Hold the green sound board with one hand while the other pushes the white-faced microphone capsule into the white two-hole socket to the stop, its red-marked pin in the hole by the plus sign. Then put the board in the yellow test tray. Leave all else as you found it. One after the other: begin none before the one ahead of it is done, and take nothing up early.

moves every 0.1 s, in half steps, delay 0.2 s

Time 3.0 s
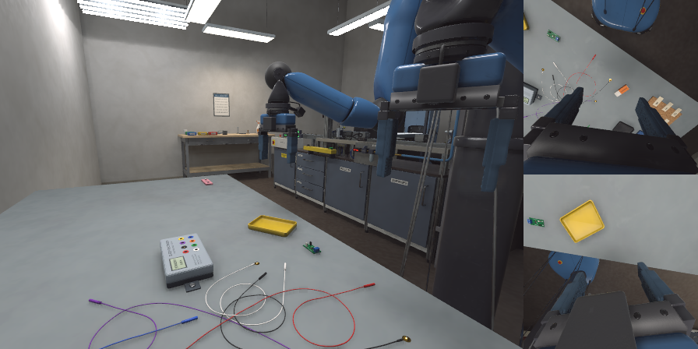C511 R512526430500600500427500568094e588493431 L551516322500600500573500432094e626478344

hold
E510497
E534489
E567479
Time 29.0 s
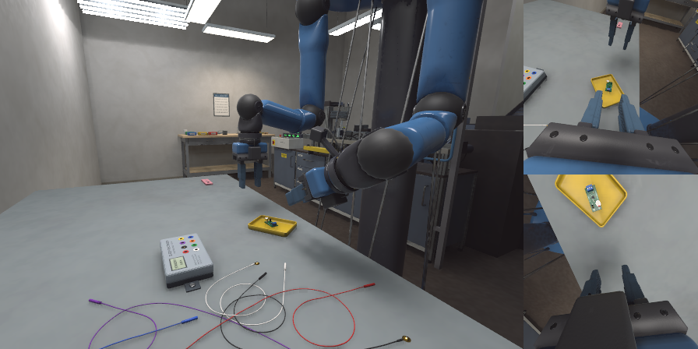C511 R492547433500600500409500458040e548493491 L520541384456552573585500552031e602493396

hold
hold
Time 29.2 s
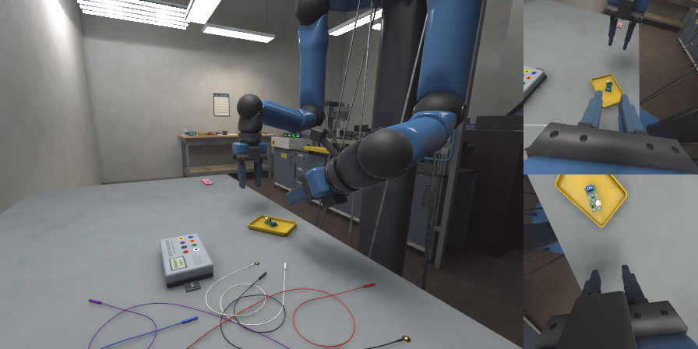C511 R492547433500600500409500458040e548493491 L520541384456552573585500552031e602493396

hold
hold
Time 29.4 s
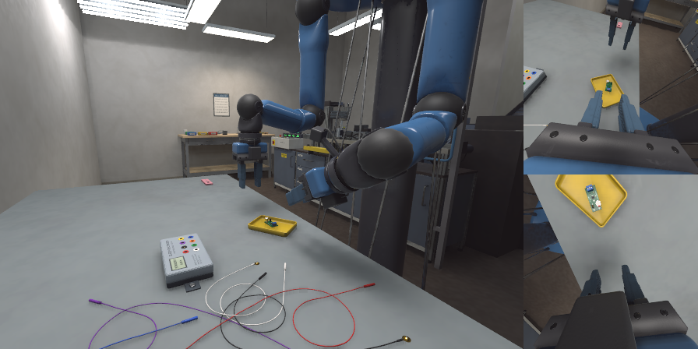C511 R492547433500600500409500458040e548493491 L520541384456552573585500552031e602493396

hold
hold
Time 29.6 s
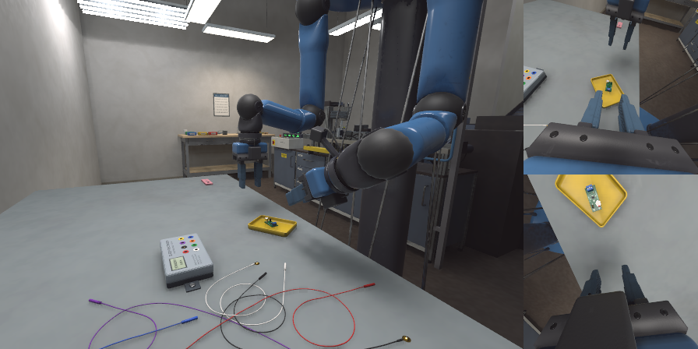C511 R492547433500600500409500458040e548493491 L520541384456552573585500552031e602493396

done
